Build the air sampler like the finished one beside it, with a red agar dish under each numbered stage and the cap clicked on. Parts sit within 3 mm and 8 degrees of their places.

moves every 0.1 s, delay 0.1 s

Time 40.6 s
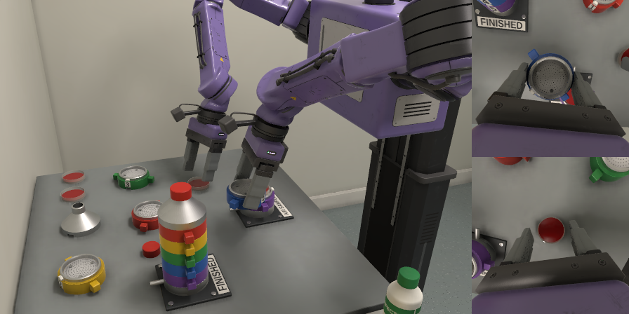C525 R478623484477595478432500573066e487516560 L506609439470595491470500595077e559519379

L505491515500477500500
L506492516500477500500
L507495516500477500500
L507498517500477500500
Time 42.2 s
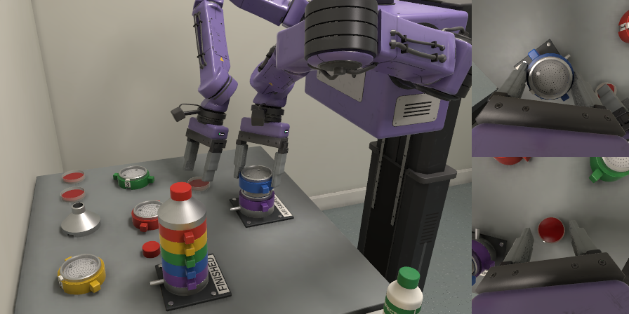C525 R478623484477595478432500573066e487516560 L513612457486595472411500545077e537523398

R498507498500500500497 L501509501
R498510498 L501512501
R498511497500500500497 L500513500
R498510498500500500497 L500511500
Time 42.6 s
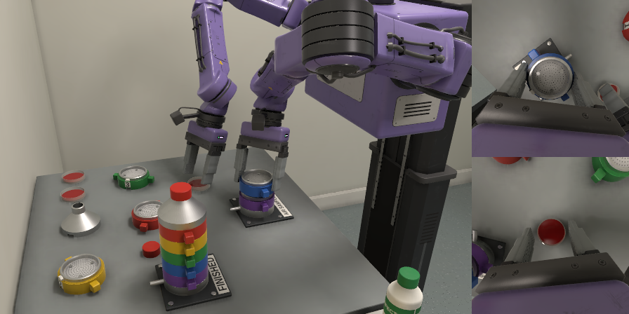C525 R478626484477595478432500573062e486518559 L513615457486595472411500545077e535525399

R498508498500500500497 L500508500
L500504500
hold
hold
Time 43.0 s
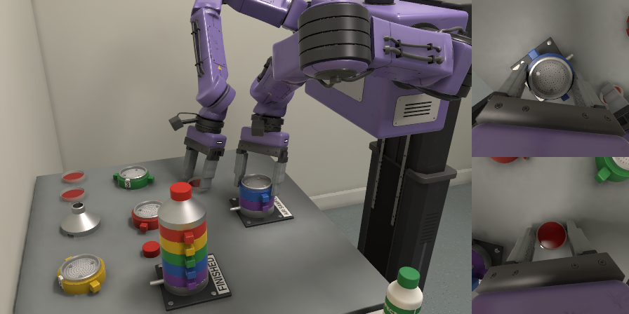C525 R477628483477595478432500573059e486520558 L513617457486595472411500545077e535526399

R500500500500500500497 L500502500500499500517
hold
R500500500500500500497
hold
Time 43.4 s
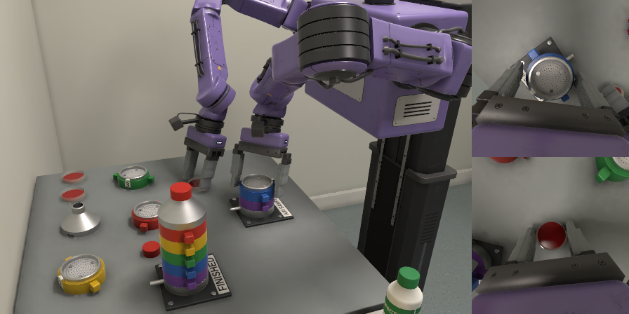C525 R477628483477595478432500573054e486520558 L513618457486595472410500544094e535526399

R500500500500500500497
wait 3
L501494502
L502487503500501500500
L502480502500503500500
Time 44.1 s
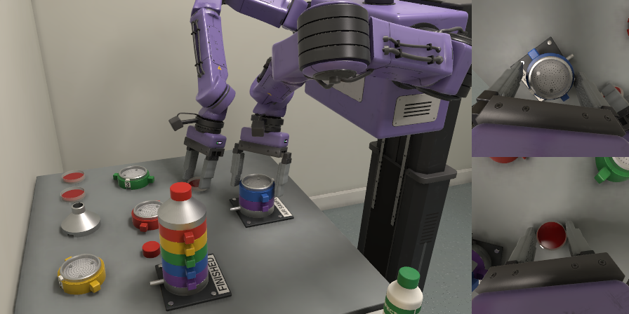C525 R477628483477595478432500573054e486520558 L513616457486595472410500544094e535525399

L501477499500506500500
L500479491500511500500
R501499500e502495497 L497482483499515500500
R502493499e503493498 L495486477499519501500
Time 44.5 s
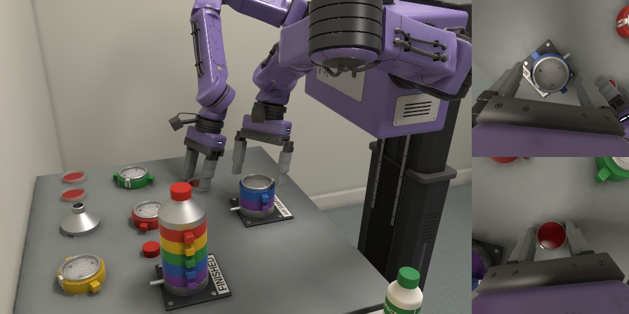C525 R477628483477595478432500573054e486519557 L513609455483595474416500554094e540520395

R505486496500499500500 L494489473499521501497
R509475492500497500500 L493492472499522501500
R516468488500494500500 L493494471499522500500
R523461482500490500500 L493495471499522500500
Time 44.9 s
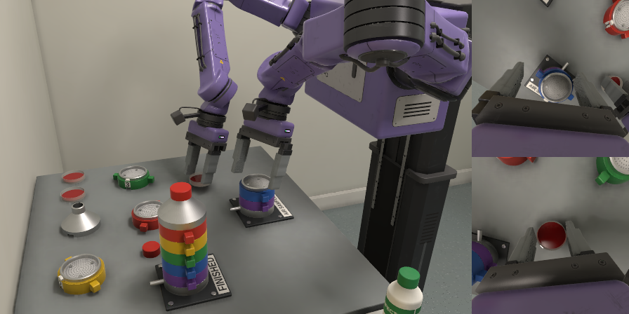C525 R480621481477595478430500571054e488515558 L511606446476595478432500574091e550517387

R530458476500485500500 L493496470499522500500
R537458471500482500500 L493496469500522501500
R542460467500480500500 L493497469500522501497
R547470464500481500500 L492497468500522501500
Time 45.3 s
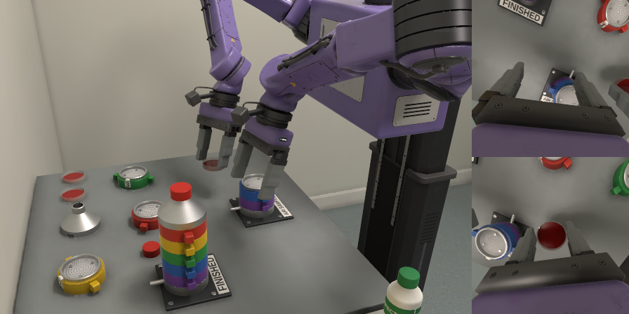C525 R492607472482595474417500556054e491507555 L508604435470594485454500589088e564518377

R548482462500482500500 L492499468499521501500
R546498464500487499500 L492501468499517501500
R539509469500491499500 L492504470499513501500
R530513477500495499500 L492506475500509500500
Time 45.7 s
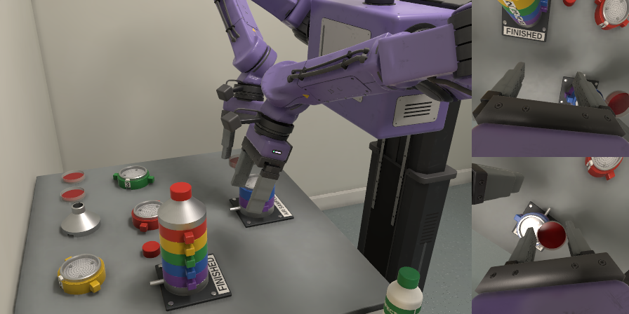C525 R507603459487595471409500541054e493506543 L506604424467594491475500597088e576522371

R521512484500496500500 L493507481
R511507491 L496505489
hold
L500500499
